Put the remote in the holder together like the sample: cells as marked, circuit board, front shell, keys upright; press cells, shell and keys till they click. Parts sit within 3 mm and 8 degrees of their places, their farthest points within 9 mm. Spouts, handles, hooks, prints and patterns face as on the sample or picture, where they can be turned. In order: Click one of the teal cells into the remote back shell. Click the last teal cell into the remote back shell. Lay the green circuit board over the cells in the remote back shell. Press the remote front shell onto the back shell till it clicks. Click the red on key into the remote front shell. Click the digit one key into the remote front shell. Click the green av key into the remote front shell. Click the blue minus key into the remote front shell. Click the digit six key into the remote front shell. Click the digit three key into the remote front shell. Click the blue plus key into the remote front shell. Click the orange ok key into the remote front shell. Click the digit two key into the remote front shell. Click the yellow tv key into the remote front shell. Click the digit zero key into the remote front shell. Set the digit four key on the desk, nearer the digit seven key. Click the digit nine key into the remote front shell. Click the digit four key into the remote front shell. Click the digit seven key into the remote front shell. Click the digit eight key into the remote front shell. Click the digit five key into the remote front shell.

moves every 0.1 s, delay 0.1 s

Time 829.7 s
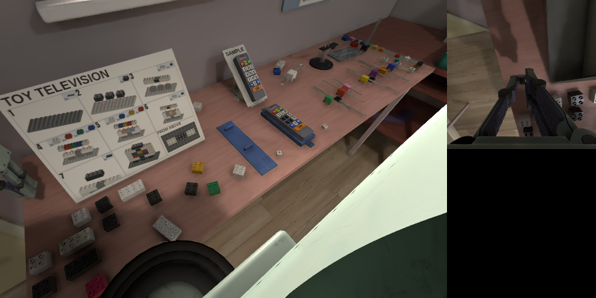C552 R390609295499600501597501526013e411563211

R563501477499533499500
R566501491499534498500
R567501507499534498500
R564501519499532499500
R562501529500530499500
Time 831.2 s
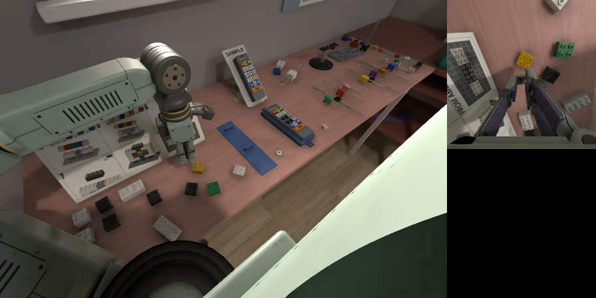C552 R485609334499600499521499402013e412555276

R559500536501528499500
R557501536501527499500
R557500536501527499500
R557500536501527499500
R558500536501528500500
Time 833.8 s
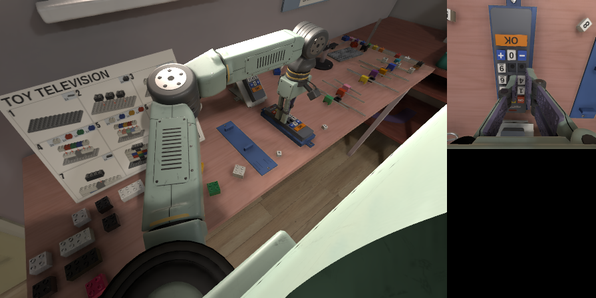C552 R555616378500600500420500440013e478564332

R500510500
R500510500
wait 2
R500505500
R500501500499500500510
R500500500500500500506
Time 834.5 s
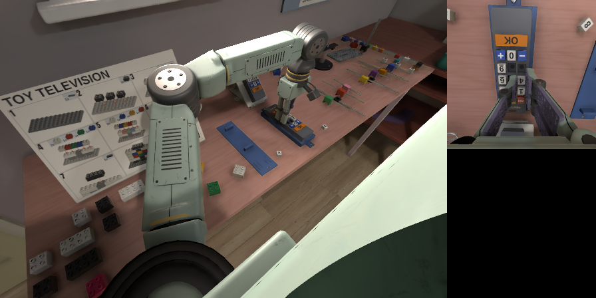C552 R555616378500600500420500440013e477564332

hold
hold
R500499500
R499493500
R497488498500498500505
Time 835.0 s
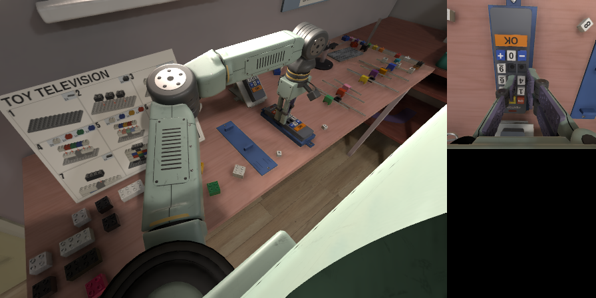C552 R555616378500600500420500440019e477563332

R485487492500490500500
R471490484499481500500
R456493477499473500500
R447495472500467500500
R443497469500463500500
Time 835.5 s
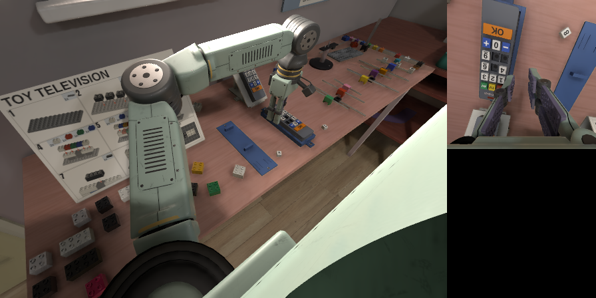C552 R538610368500600501448501415024e459558325

R442497468499462500500
R440497467498461500500
R441497468499462500500e449494459
R442497468499463500500e452494454
R441497467499462500500
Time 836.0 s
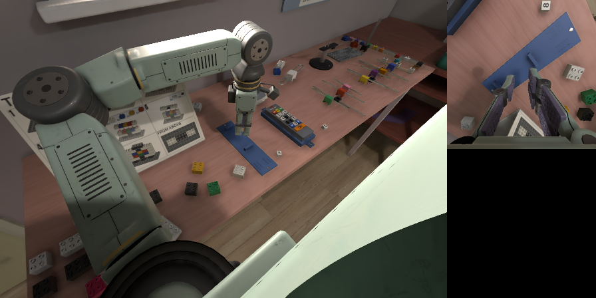C552 R511609353500600501507501400024e430554304

R440497467499461500500
R442497469499463500500
R443498469498463500500
R441497468498462501500
R442497468499462501500
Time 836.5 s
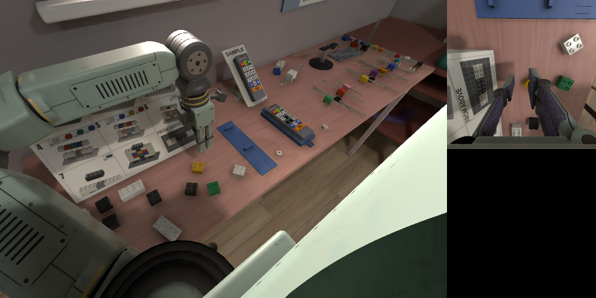C552 R480608336501600501569500428024e412550271

R441497468499462500500
R442497468499462500500
R442497468499463501500
R441497468499462501500
R442497469500463500500
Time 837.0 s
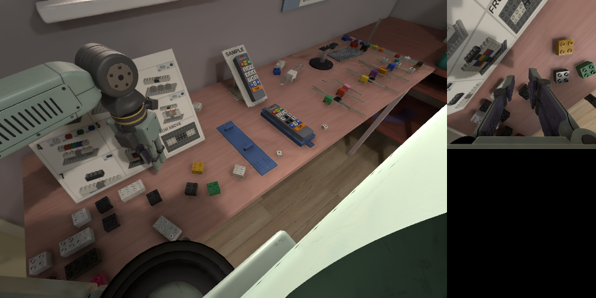C552 R446606317500600500600500496024e409548235

R442498469500463500500
R441498469499462501500
R440497471499462501500e513499462
R440497474499462501500e506512471
R438497478500461500500e503514480
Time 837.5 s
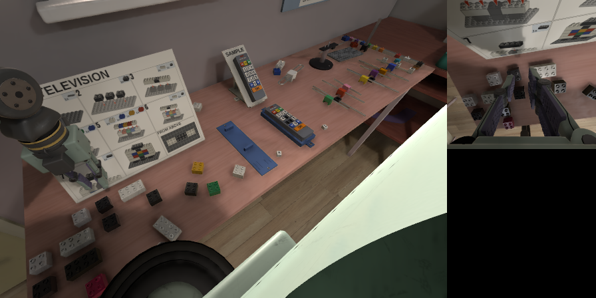C552 R415604301500600500579500561024e414550211

R436498484500459500500e503504490
R436498495499459501500e499495506
R437499507499459501500
R437501520499458501500
R441503530500458501500
